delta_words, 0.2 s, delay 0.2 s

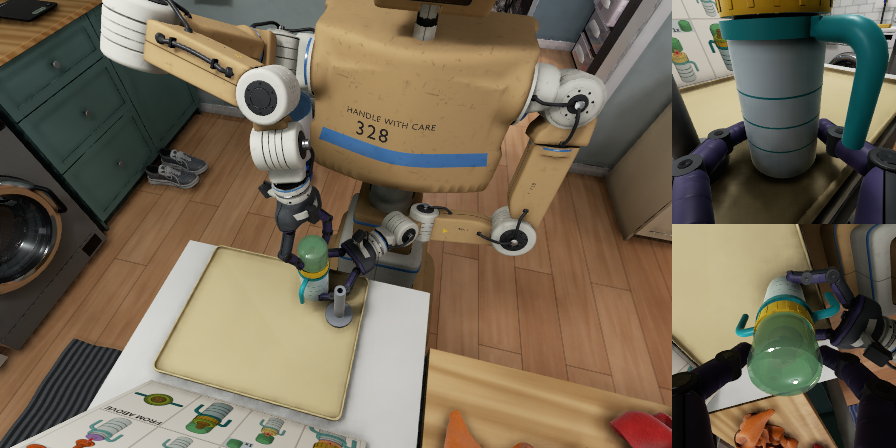R -40 559 356, 16 98 -13, 64 0 77, 52, tips 0 -34 146, 0 35 146. L -36 692 360, -83 13 -54, -55 0 84, 52, tips 0 34 145, 0 -35 147. Base. Camera 722, 1 80 60, 100 -1 0

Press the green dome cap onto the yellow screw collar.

R down 9 close 15t500513497i500480496 L right 0 close 15t500477494i500536489 B500500500
